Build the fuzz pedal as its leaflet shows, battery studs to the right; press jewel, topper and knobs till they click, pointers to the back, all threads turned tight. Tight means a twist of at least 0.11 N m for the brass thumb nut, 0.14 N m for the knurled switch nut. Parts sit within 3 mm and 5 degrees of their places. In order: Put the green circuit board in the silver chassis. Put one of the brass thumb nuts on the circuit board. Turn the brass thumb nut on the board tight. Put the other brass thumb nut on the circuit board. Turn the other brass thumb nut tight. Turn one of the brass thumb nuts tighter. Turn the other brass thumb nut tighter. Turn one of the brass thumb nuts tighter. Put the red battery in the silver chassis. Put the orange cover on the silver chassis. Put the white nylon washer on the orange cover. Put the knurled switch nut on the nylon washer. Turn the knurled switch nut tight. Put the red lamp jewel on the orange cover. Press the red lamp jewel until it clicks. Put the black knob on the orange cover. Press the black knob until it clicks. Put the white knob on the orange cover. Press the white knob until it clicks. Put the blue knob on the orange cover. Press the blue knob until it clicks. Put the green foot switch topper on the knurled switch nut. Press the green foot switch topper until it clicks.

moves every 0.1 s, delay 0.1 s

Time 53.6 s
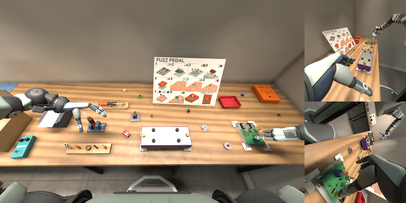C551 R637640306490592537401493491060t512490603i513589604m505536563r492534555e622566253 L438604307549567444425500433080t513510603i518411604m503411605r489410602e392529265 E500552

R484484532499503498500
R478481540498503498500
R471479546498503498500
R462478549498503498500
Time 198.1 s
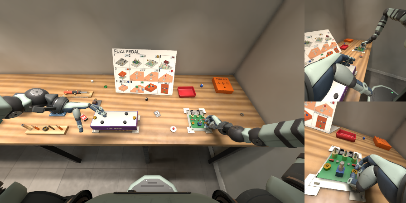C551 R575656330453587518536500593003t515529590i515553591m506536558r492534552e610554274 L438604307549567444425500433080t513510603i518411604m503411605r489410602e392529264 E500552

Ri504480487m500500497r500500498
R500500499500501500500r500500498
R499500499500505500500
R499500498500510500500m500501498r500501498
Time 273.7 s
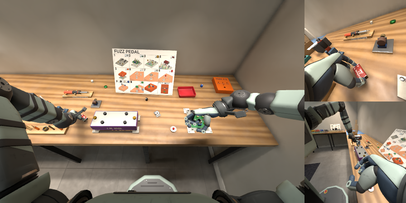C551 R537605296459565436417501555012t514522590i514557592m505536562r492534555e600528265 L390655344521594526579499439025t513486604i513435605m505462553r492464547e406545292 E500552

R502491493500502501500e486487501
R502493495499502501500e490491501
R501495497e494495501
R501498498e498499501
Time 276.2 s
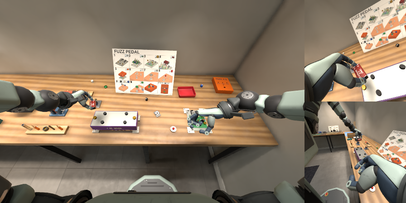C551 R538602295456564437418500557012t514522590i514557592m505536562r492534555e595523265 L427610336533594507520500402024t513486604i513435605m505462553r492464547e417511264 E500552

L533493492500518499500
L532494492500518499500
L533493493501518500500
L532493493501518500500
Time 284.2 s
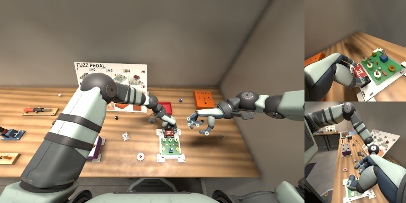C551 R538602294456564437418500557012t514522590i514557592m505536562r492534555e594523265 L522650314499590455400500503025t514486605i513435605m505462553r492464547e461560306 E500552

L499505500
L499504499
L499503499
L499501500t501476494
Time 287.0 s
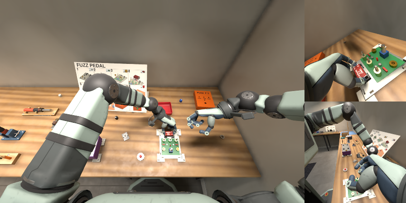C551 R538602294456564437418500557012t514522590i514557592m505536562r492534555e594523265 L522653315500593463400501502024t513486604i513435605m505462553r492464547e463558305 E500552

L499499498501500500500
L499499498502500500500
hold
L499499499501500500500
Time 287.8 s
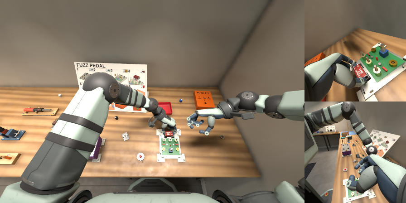C551 R538602294456564437418500557012t514522590i514557592m505536562r492534555e594523265 L522653315500594466400501503024t513486604i513435605m505462553r492464547e463556304 E500552

L499502498
hold
hold
hold
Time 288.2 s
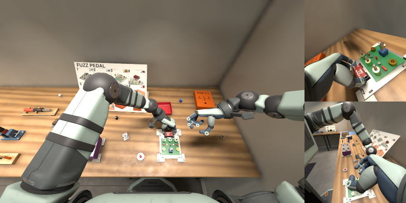C551 R538602294456564437418500557012t514522590i514557592m505536562r492534555e594523265 L522654314500594467400501503025t513486605i513434605m505462553r492464547e463557304 E500552

Lt501487498i501513498
Lt500499500i500501500
Lt500501500i500499500
hold
Lt500501500i500499500
hold
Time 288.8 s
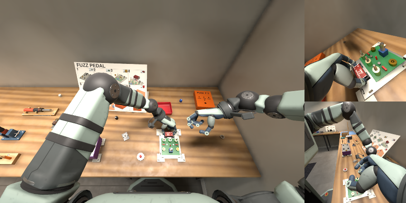C551 R538602294456564437418500557012t514522590i514557592m505536562r492534555e594523265 L522654314500594466400501503028t513488605i513432605m505462553r492464547e463557304 E500552

Lt500504500i500496500
Lt500508500i500493500m500501504r500501504
Lt500506500m500500505r500502506
Li500498500m500500505r500502507
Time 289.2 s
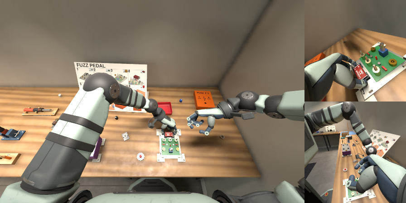C551 R538602294456564437418500557012t514522590i514557592m505536562r492534555e594523265 L522654314500594466400501503037t513494605i513426605m505463556r492465550e463557304 E500552

Lm500500505
Lm500501504r500500503
L499498499m500501503
L499496499m500500502
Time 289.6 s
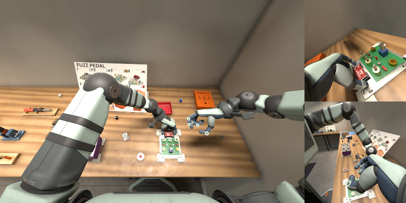C551 R538602294456564437418500557012t514522590i514557592m505536562r492534555e594523265 L522654314500594467400501503037t513495605i513426605m505464561r492466555e463557304 E500552

L499491499
L499482499
L500477499
L500478499
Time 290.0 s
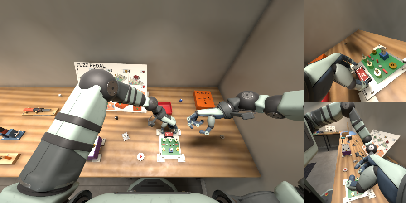C551 R538602294456564437418500557012t514522590i514557592m505536562r492534555e595523265 L522647314500594467400501502038t513495605i513426605m505463562r492466555e463551303 E500552

L499484499
hold
L499498499
hold
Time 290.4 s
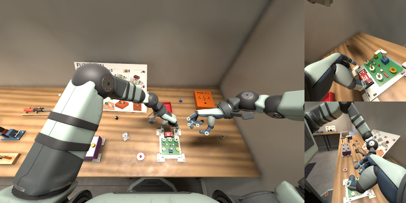C551 R538602294456564437418500557012t514522590i514557592m505536562r492534555e595523265 L522643315500594466400501502038t513495605i513426605m505463562r492466555e462548302 E500552

hold
Rt501499502i500501501
Rt501491508i499512505m499503509r500500504
Rt500474512i500532505m498520528r499504521
Rt499458504i502542500m498552533r497536540
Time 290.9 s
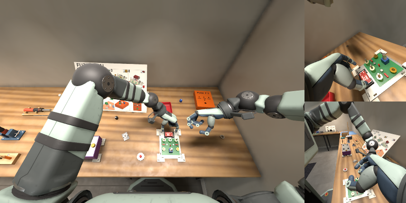C551 R538602294456564437418500557021t514517596i513565596m505538568r492534558e594523265 L522643315500594466400501502038t513495605i513426605m505463562r492466555e462548302 E500552

Rt498457491i504536493m499563519r497567531
Ri504523491m500554499r498566511
Rr501538495
Ri501504498r501519491
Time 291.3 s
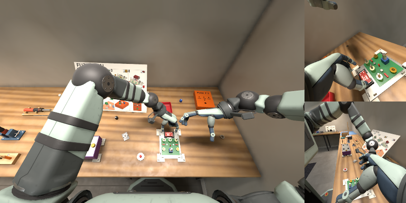C551 R538602294456564437418500557081t513473593i517608591m503604594r488599595e595523265 L522643315500594466400501502038t513495605i513426605m505463562r492466555e462548302 E500552

Rt500498497
R500500501500502500500 L496496498500499500500
R503502504501505499500m500501500 L489490497499497500500
R506504507502509499500 L479483497497495500500
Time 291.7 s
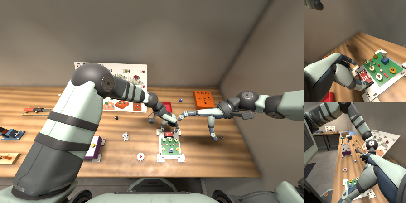C551 R538603295455564438419500559081t513469589i518610590m503610591r489611588e595523264 L521642314501594466400501501038t513495605i513426605m505463562r492466555e461546301 E500552

R508505510502513498500 L469476496495493500500
R510506513502516498500 L462471495494491500500
R510507515503517498500 L459470494493490499500
R511507515503517497500 L458471494492490499500
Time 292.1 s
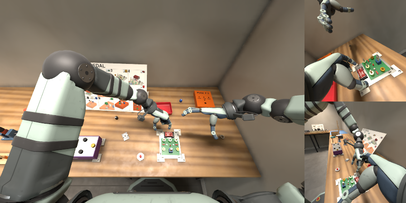C551 R542606301445567450433500575081t513469589i518610590m503611591r489611588e598523261 L507632313505591460401501489038t513495605i513426605m505463562r492466555e448535298 E500552

R511507516503517497500 L456473495492489499500
R511508516502518497500 L455474494493489498500
R511508515502518497500 L454475494493489498500
R510507515502518496500 L453476494492489498500
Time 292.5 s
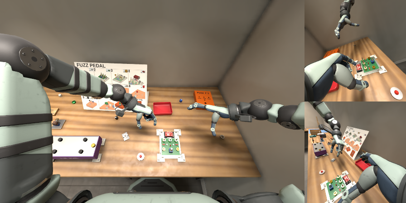C551 R547609309437571469456500590081t513469589i518610590m503611591r489611588e600524258 L488620311515586451404501472038t513495605i513426605m505463562r492466555e430527291 E500552

R510507515502517496500 L454477494492489497500
R510508515501518496500 L453477494493489497500
R510508515501518497500 L453479494493489497500
R511508515501517497500 L452481493492489497500
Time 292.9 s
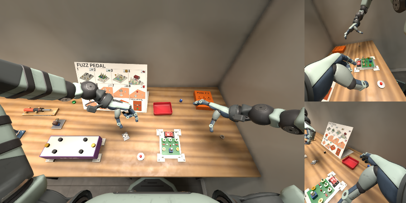C551 R553613318435575490485499599081t513469589i518610590m503611591r489611588e600524258 L465608309529579446412501453038t513495605i513426605m505463562r492466555e413523279 E500552

R511508515501517496500 L451485493492489496500
R510507516501518496500 L452490493493489496500
R509507516500518496500 L456495494494490496500
R510508516500518496500 L464498495495491497500
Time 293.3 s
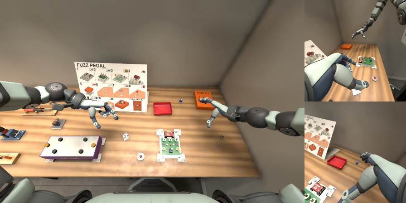C551 R557617325438578506508499600081t513469589i518610590m503611591r489611588e598524261 L447603307542571444420500440038t513495605i513426605m505463562r492466555e399525268 E500552

R510507516500517496500 L475499496497494498500
R511507516500517497500 L485499497498497499500
R511508516499518497500
R511509516499518496500
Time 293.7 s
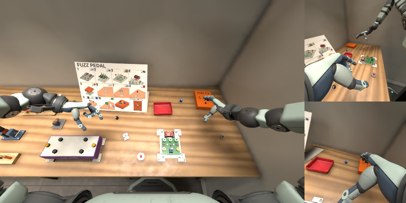C551 R563621334447582522537499593081t513469589i518610590m503611591r489611588e593523268 L438603306549567444425500434038t513495605i513426605m505463562r492466555e394527264 E500552

R511508516499518496500 L501500500500500500500
R510507516498518497500 L500500499
R510507516498518497500
R510507516498517497500
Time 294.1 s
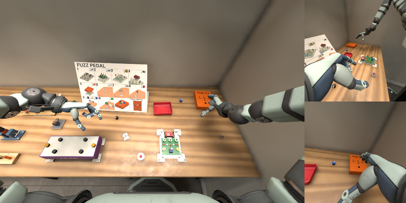C551 R567624341457585531558499581081t513469589i518610590m503611591r489611588e581521277 L438603306549567444425500434038t513495605i513426605m505463562r492466555e394527264 E500552

R510507517498518497500
R510508517498518497500
R510508517498518497500
R511508517498518498500
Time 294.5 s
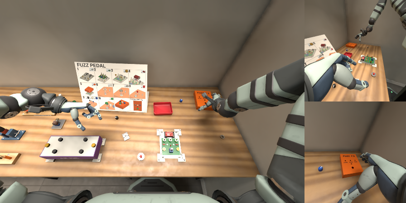C551 R573629350472588538579498561081t513469589i518610590m503611591r489611588e567524287 L438603305549567444425500434038t513495605i513426605m505463562r492466555e395527264 E500552

R511509517498518498500
R511509517498518498500
R511510518497518498500
R511511517497518498500
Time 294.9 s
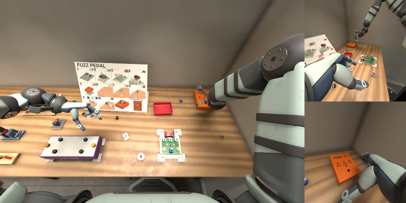C551 R577633357484590541591498541081t513469589i518610590m503611591r489611588e558531294 L438603305549567444425500434038t513495605i513426605m505463562r492466555e395527264 E500552

R511511517497518498500
R510511518497518499500
R511511518497518499500
R511510516497517499500
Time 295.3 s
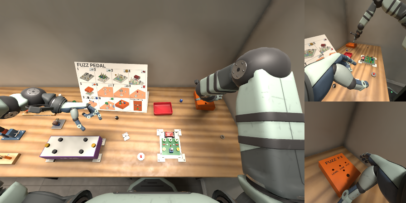C551 R582638365497592539599497514081t513469589i518610590m503611591r489611588e553543301 L438603305549567444425500434038t513495605i513426605m505463562r492466555e395527264 E500552

R509509514497515500500
R508508512498512500500
R506505508499508500500
R504502504499505500500
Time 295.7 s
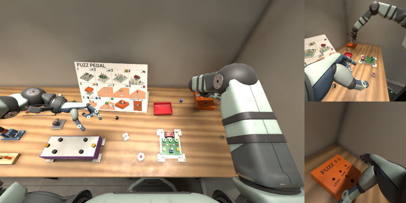C551 R586642371505594534600497493081t513469589i518610590m503611591r489611588e550553305 L438603305549567444425500434038t513495605i513426605m505463562r492466555e395527264 E500552

R502501501
hold
hold
hold
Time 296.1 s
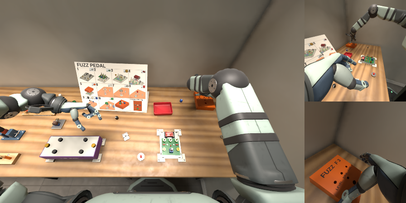C551 R586643372506594534599497490081t513469589i518610590m503611591r489611588e550555306 L438603305549567444425500434038t513495605i513426605m505463562r492466555e395527264 E500552

hold
L502499499
R502499499 L503499499
hold
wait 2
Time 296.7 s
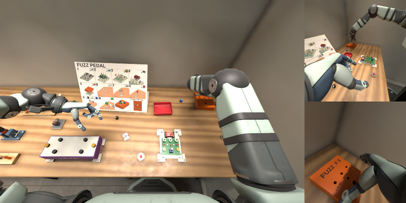C551 R587642372506594534599497490081t513469589i518610590m503611591r489611588e550555306 L438603305549567444425500434038t513495605i513426605m505463562r492466555e395527264 E500552

R501509503
R501518506
R501522507
R501521506
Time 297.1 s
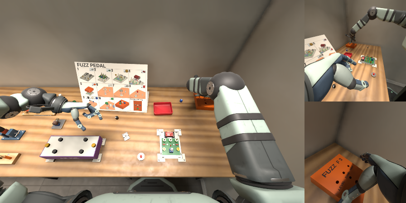C551 R587648374506594533599497490081t513469589i518610590m503611591r489611588e550563307 L438603305549567444425500434038t513495605i513426605m505463562r492466555e395527264 E500552

R501517502
R501512499
R500506498501500500500
R500502499
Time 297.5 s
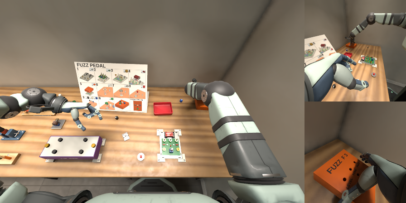C551 R587655375506594533599497490081t513469589i518610590m503611591r489611588e549569308 L438603305549567444425500434038t513495605i513426605m505463562r492466555e395527264 E500552

hold
hold
Rt500501502i500499502m500498502r500497502
Rt500505504i500495504m500495504r500494504
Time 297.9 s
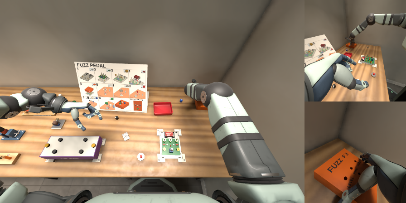C551 R587655375506594534599497490081t513469589i518610590m503610591r489611588e549569308 L438603305549567444425500434038t513495605i513426605m505463562r492466555e395527264 E500552

R501499498t500505504i500495504m500495504r500494504
Rt500504503i500494504m500495504r500495504
Ri500495504m500495504r500496503
Rt500502502i500498502m500495504r500501499
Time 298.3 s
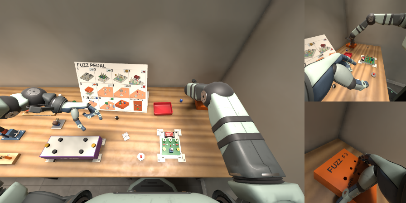C551 R587655375506594534599497490081t513473593i518604595m503604596r490605593e549569308 L438603305549567444425500434038t513495605i513426605m505463562r492466555e395527264 E500552

Rt500497497i500501499m500494504
Rt499499499i500498501m500499500r500501500
Rt499503502i500496502r500501500
Rt500509506i500494503m500499499r500499501
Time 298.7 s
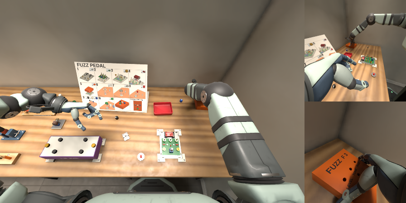C551 R587655375506594534599497490081t513472592i518602596m503602598r489606592e549569308 L438603305549567444425500434038t513495605i513426605m505463562r492466555e395527264 E500552

Rr500498501
Ri500495503m500497501
hold
Ri500494503m500496502
Rt499504502
R500500497
R497501490
R492501480500499499500
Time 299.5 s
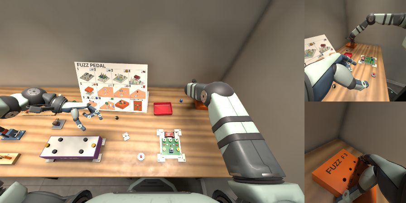C551 R586655374506594534599497490081t514476595i519601597m504601598r490604593e549567308 L438603305549567444425500434038t513495605i513426605m505463562r492466555e395527264 E500552

R487501471
R484501466
R483501464499499500500
R483501465
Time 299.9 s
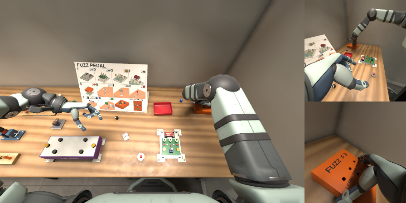C551 R581655363507594534600496491081t514476595i519601597m504601598r489604593e548558306 L438603305549567444425500434038t513495605i513426605m505463562r492466555e395527264 E500552

R483501465500498500500
R483501465
R483501464500499500500
R483502465499499500500
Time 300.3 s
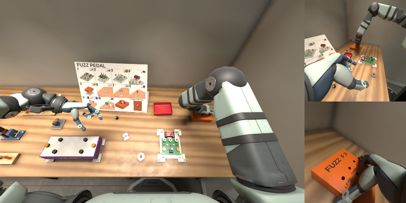C551 R573655348506594534600496494081t514476595i519601597m504601598r489604593e545551304 L438603305549567444425500434038t513495605i513426605m505463562r492466555e395527264 E500552

R483502466499499500500t497503502i498494503
R484502467500499500500
R487501473500499500500
R490501479
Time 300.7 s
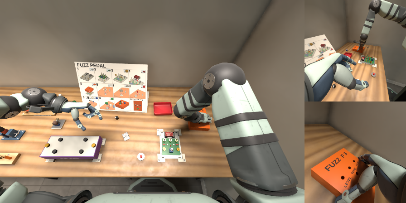C551 R566655335505594534600496495081t515476596i518602597m504601598r489604593e542549303 L438603305549567444425500434038t513495605i513426605m505463562r492466555e395527264 E500552

R495502488
hold
hold
Rt497503501i499493503m501497501
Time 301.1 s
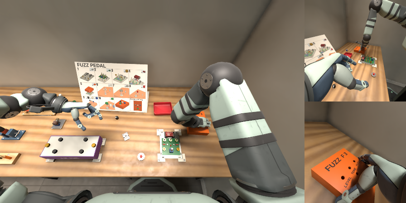C551 R564655331505594534600496496081t514476596i518601597m503601598r489604593e541549303 L439603306549567444425500434038t513495605i513426605m505463562r492466555e395527264 E500552

R501500499
hold
hold
hold
